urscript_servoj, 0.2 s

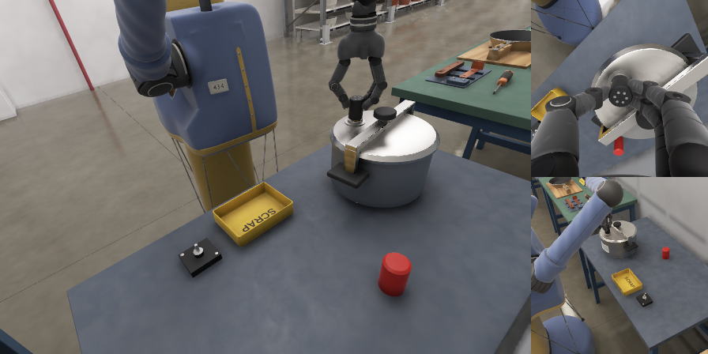R joints 131 5 -102 108 -69 37 141, 570 176 992, 0 0 -100, 58 81 -1, 26, tips 0 -25 175, 15 23 176, -15 24 177. Torso joints 465. Base. Camera 1106 -405 1322, -72 37 -59, 52 85 -10
servoj([2.2920, 0.0933, -1.7792, 1.8854, -1.2031, 0.6396, 2.4597])
rq_move(211)
set_thumb([0.000, -0.025, 0.175])
set_index([0.015, 0.023, 0.176])
set_middle([-0.015, 0.024, 0.177])
set_torso([0.465])
set_base([0.000, 0.000, 0.0000])

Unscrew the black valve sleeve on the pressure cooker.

servoj([2.2982, 0.0932, -1.7857, 1.8846, -1.1948, 0.6443, 2.3638])
rq_move(236)
set_thumb([0.000, 0.009, 0.158])
set_index([0.015, -0.002, 0.166])
set_middle([-0.015, -0.004, 0.166])
set_base([0.000, 0.000, -0.0001])
